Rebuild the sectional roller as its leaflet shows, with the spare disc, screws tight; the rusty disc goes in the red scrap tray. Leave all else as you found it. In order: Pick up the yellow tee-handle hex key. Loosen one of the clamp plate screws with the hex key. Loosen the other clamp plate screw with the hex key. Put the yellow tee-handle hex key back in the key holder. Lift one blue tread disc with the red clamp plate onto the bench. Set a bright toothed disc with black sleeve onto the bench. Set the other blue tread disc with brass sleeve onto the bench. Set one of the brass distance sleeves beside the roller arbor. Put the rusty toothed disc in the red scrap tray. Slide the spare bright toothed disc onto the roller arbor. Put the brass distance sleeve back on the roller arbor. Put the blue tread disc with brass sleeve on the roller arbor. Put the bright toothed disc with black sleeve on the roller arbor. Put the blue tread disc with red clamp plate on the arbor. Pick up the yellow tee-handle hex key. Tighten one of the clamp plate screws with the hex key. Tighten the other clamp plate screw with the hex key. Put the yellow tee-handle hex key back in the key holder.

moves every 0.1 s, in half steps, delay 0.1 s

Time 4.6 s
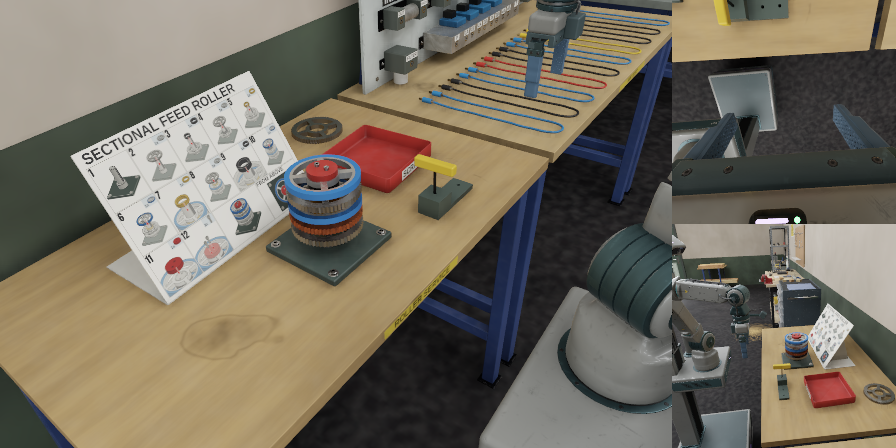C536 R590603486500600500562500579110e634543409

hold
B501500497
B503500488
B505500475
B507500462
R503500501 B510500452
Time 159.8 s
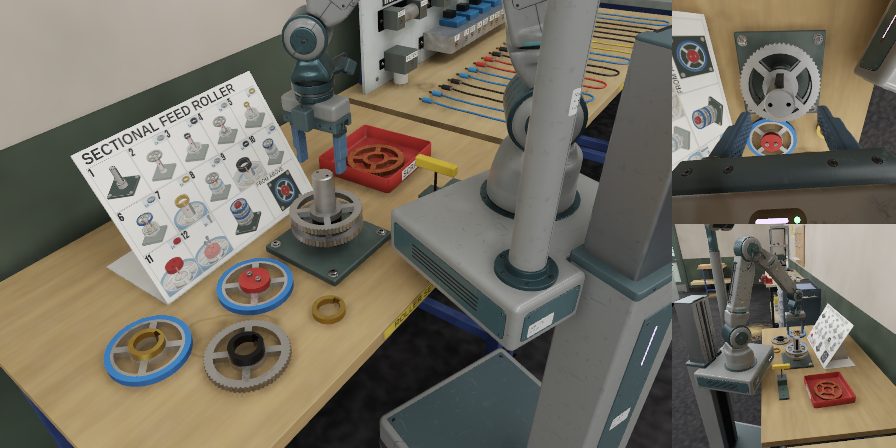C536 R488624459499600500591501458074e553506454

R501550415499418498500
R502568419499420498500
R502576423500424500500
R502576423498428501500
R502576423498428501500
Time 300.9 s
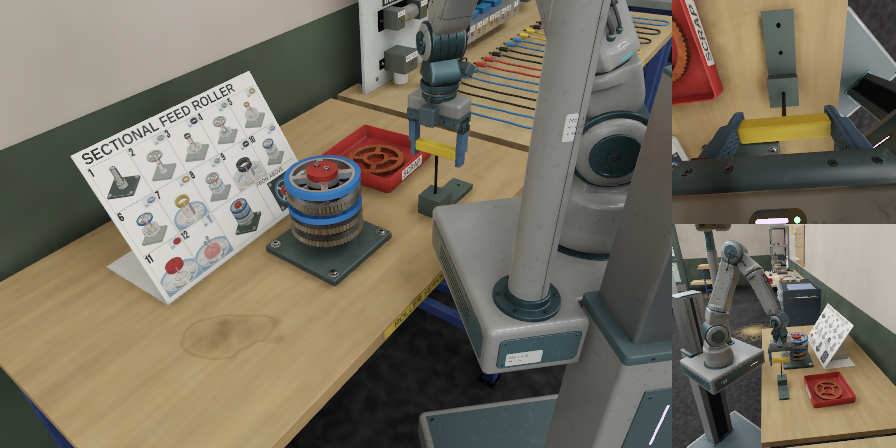C536 R544640490500600500578500437089e559511440

R500514500
R500530500
R500538500
R500538500
R502530499
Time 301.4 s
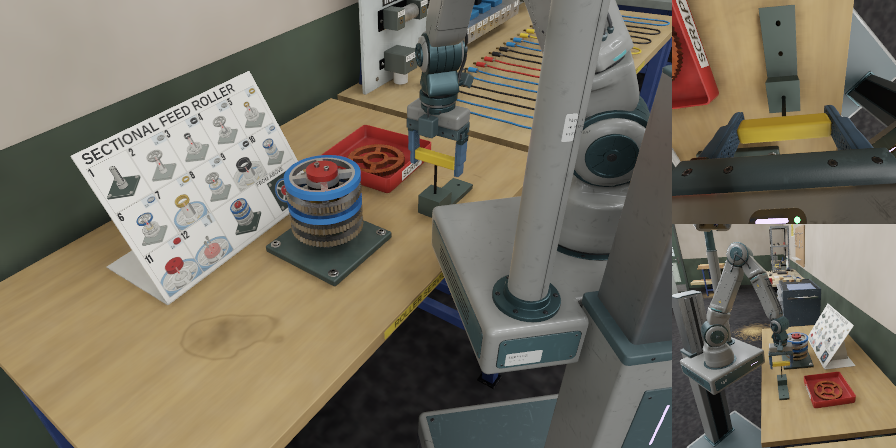C536 R544648490501600500578500437089e553514445

R500520500
R500508500
hold
hold
R500504500498500501521
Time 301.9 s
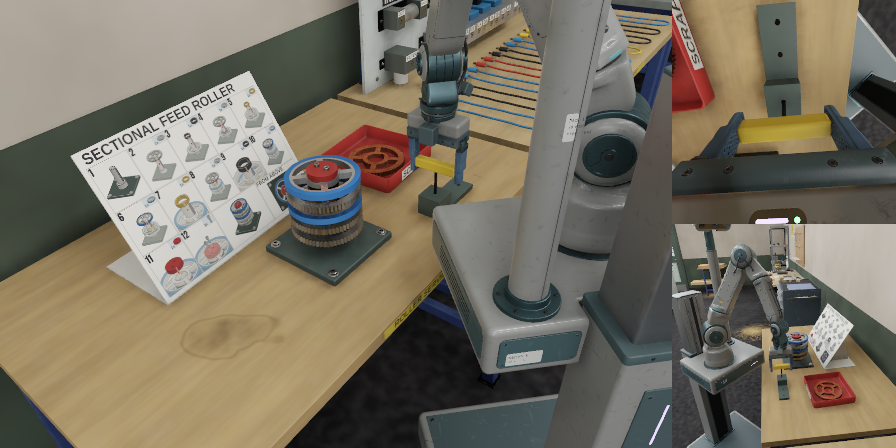C536 R544650490500600500578500437089e552515447

hold
hold
hold
R500486500
R500466500
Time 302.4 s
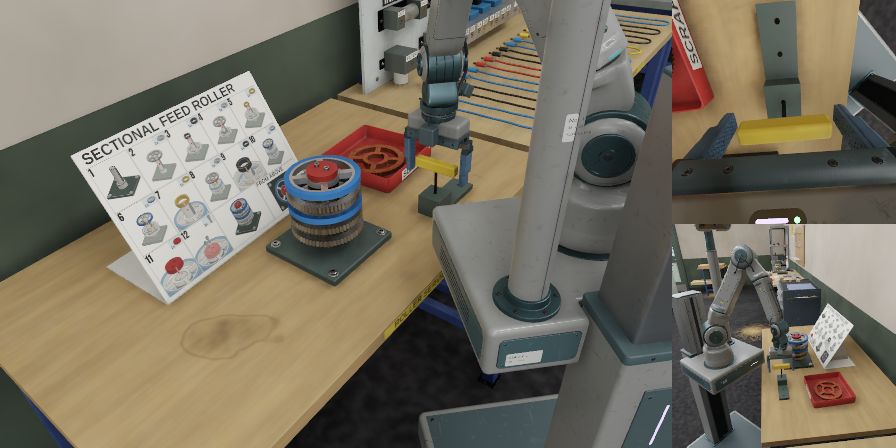C536 R544649490500600500578500437110e553515447

R500442500
R500422500e556468446
R500420500e562470452
R500436500
R501460502
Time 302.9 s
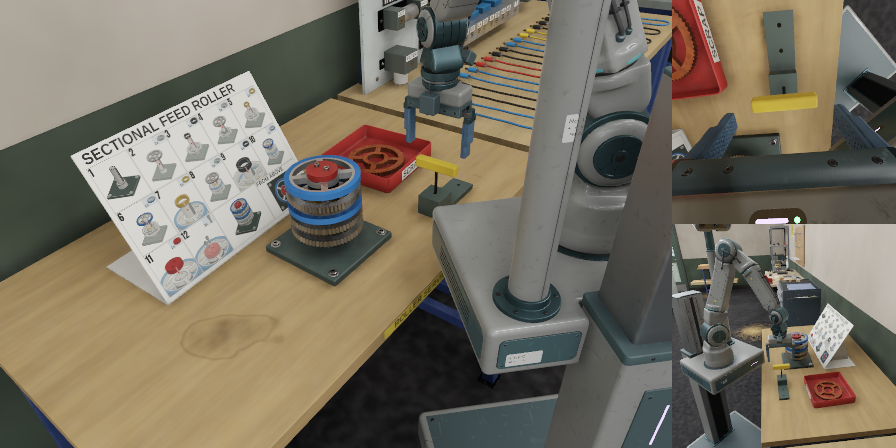C536 R544631490499600500578500437110e567507436

R501484502
R500496500
hold
hold
hold
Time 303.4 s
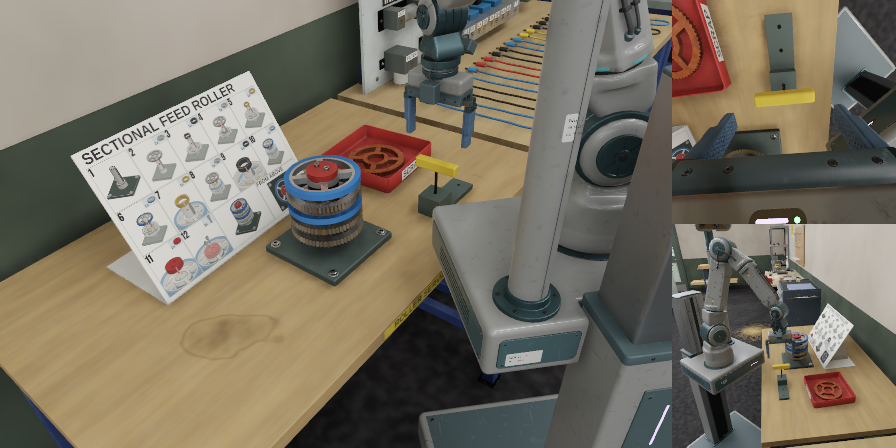C536 R544629490500600500578500437110e569507435

hold
hold
hold
hold
hold
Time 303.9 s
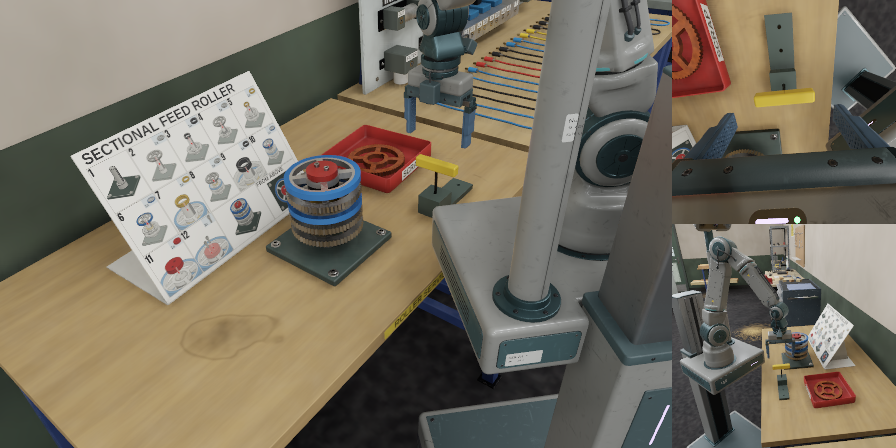C536 R544629490500600500578500437110e569507435

done
